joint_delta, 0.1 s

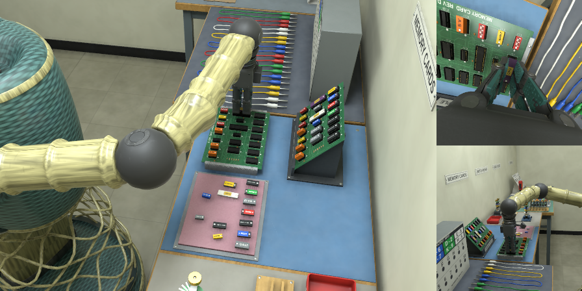R joints 105 -19 93 83 104 90 -101, 463 458 56, 0 -1 -100, -40 92 -1, 15. Torso joints 468. Camera 989 -457 911, -40 60 -69, 83 55 0

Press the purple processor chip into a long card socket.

R499501499501499498500485
